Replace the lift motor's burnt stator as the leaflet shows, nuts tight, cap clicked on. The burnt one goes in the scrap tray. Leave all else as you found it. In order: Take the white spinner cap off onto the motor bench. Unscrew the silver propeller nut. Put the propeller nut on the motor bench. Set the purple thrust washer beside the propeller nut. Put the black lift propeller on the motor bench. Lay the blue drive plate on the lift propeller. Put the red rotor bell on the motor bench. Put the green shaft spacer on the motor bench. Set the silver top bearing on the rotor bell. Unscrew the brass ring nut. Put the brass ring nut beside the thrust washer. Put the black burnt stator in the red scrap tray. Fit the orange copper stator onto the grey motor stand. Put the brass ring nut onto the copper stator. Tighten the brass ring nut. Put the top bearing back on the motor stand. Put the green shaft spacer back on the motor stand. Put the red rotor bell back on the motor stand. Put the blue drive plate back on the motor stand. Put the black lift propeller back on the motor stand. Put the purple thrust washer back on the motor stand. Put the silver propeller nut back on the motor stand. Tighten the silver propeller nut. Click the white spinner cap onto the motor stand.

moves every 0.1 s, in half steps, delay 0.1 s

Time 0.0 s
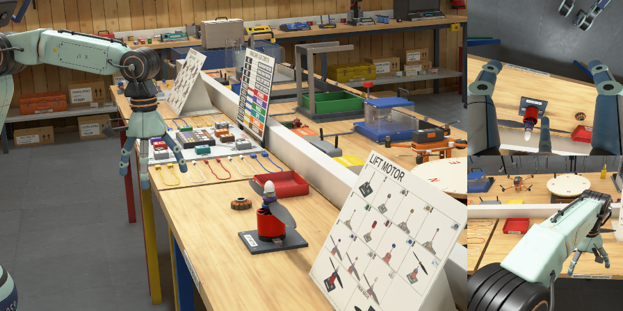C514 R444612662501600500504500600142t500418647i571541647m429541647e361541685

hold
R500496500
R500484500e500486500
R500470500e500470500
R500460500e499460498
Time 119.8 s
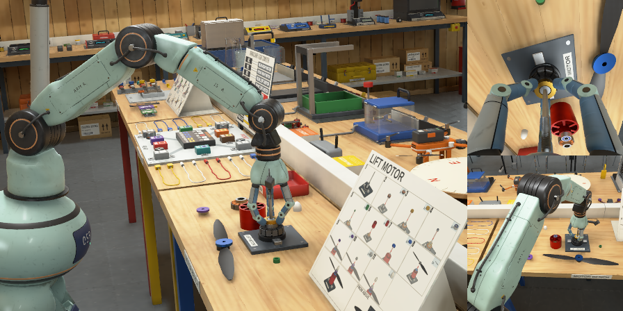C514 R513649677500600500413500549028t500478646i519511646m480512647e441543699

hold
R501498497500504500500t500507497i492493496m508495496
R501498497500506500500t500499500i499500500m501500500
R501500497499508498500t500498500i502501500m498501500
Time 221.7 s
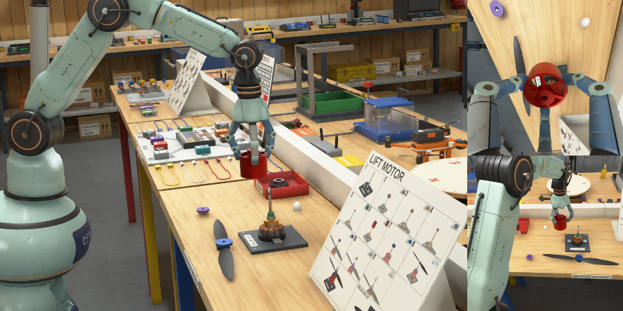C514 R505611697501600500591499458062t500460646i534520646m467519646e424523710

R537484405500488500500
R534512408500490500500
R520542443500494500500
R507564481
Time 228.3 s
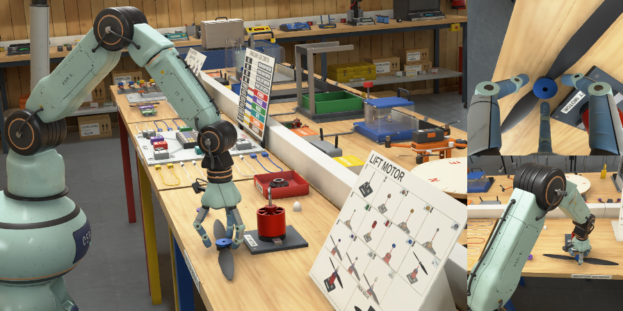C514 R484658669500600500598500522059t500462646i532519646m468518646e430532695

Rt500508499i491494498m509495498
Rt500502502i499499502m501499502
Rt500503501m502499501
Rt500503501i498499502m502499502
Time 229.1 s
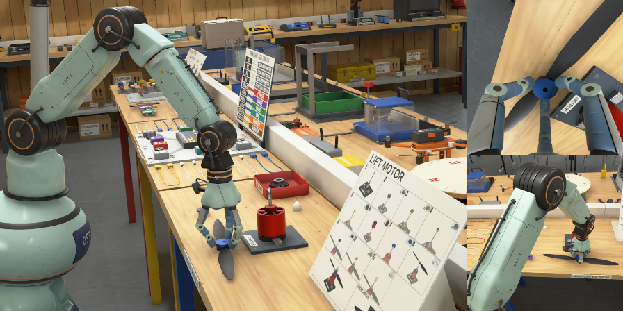C514 R484658669500600500598500522037t500473647i523513647m477513647e430532695

Rt500504498i494497498m505497498
Rt500507496i490494495m510494495
Rt500508497i490494495
hold
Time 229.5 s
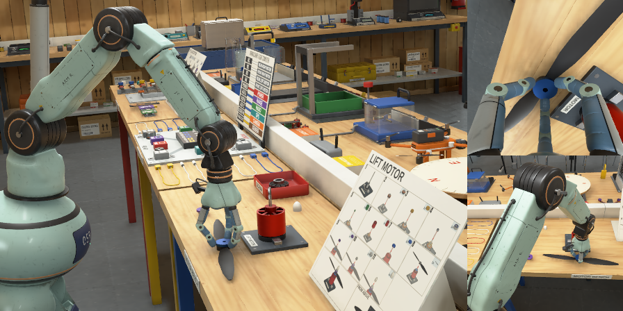C514 R484658669500600500598500522035t500473646i522513647m478512646e430532695

hold
R500478500
R500452500
R503428501500504500500
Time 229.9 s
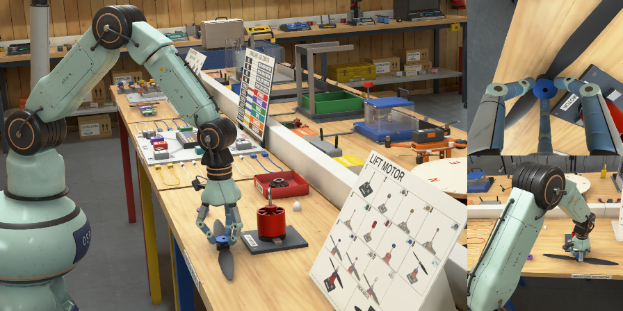C514 R484653669500600500598500522035t500473646i522512646m478512646e428529696

R507412502500508500500
R516404503500508500500
R525406505501508502500
R541416510501508502500
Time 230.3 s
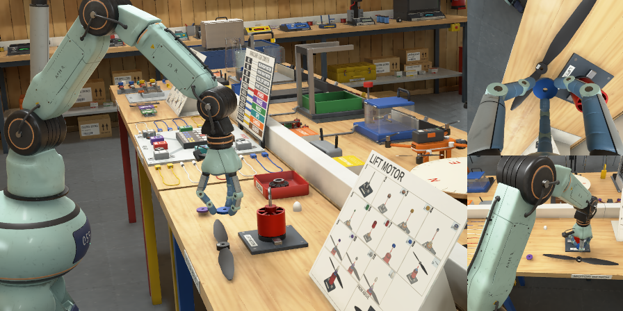C514 R487633670500600500599500516035t500474646i522512646m478512646e421522700

R559428515500508500500
R575452521500506500500
R585478524500506500500
R585498524500508500500
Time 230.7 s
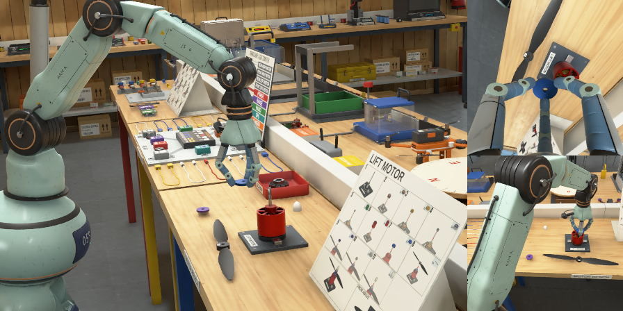C514 R502622674500600500599500511035t500474646i522512646m478512646e427526701

R574510521500506500500
R543520512
R514522504501502497500
R500514500
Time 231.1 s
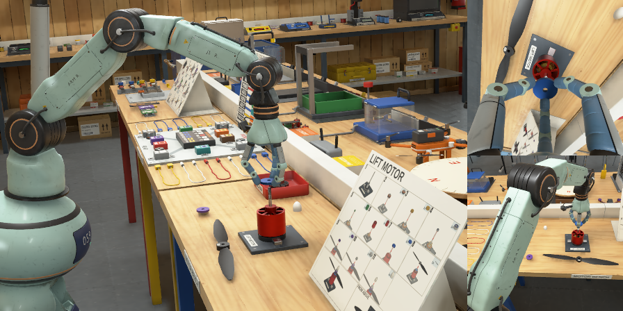C514 R513625677500600500600500508035t500474646i522512646m478512646e434534701

hold
hold
hold
R502502499
R502504499
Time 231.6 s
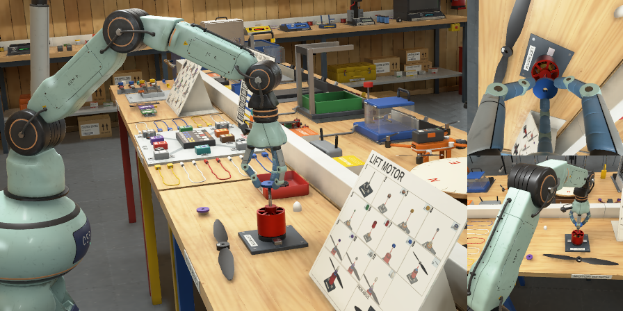C514 R513626677500600500600500507035t500474646i522512646m478512646e434534701

R502506499
R500506500
R500506500
R500506500
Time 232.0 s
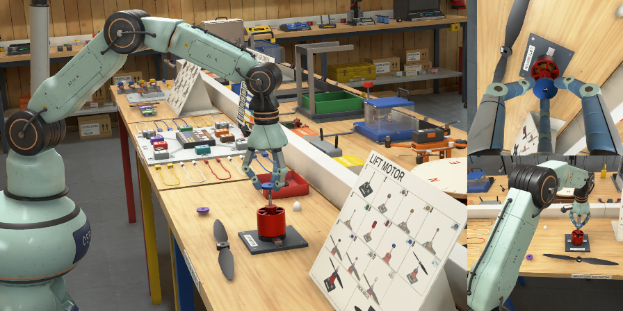C514 R513627677500600500600500507035t500473646i522512646m478512646e435535701

hold
hold
hold
R499516498
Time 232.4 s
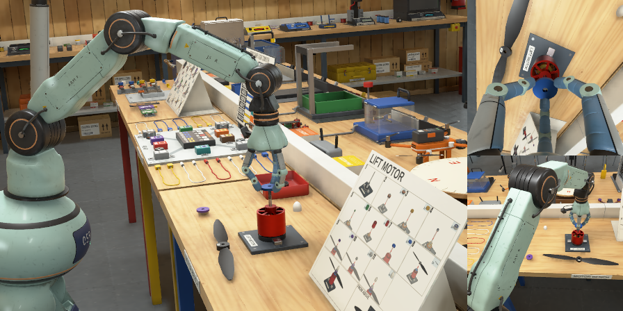C514 R513628677500600500600500507035t500473646i522512646m478512646e435535701

R499532498
R502542499
R502542499
R500534500
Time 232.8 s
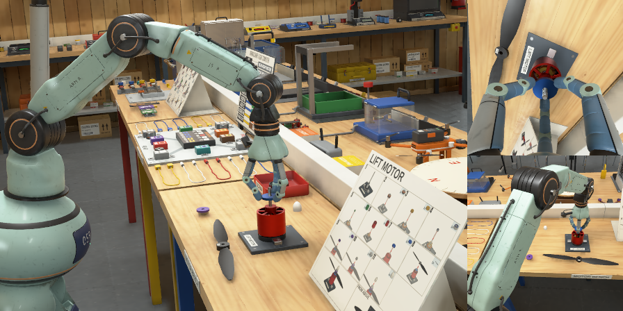C514 R513635677500600500600499507035t500473646i522512646m478512645e437538700

R500530500i490496497m508497498
R500516500
hold
hold
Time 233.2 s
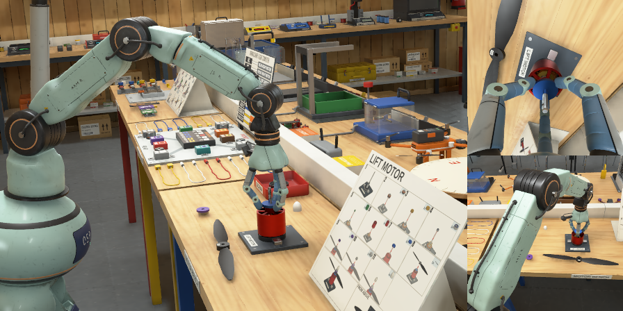C514 R513639677500600500600500507035t500474646i522513646m478512646e438539700

R502498499
Rt500506498i493496497m507497497
Rt500502499i498498499m502499499
R502498499t500499500i501501500m499501500
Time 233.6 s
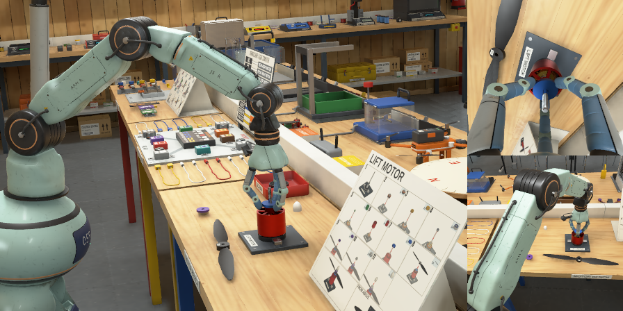C514 R513639677500600500600500507035t500474646i522513646m478512646e438539700

Rt500497500i503502500m497502500
R500496500t500495500i504503500m495503500
R500476500t500487500i511507500m489507500
R500452500t500490500i509506500
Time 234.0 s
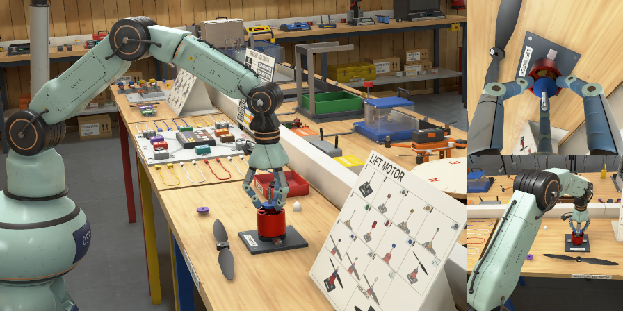C514 R513638677500600500600500507043t500469647i526515646m475514646e438539700

R498430501t500494500i507504500
R493418498
R461438489499496503500
R426470479501494502500
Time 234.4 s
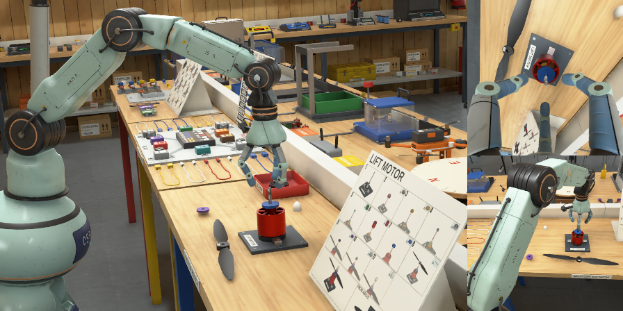C514 R509622676500600500600500508062t500461647i534520647m466519646e431531701

R411500475500494500500
R413522477500494500500
R427550481501494502500
R447572485501494502500
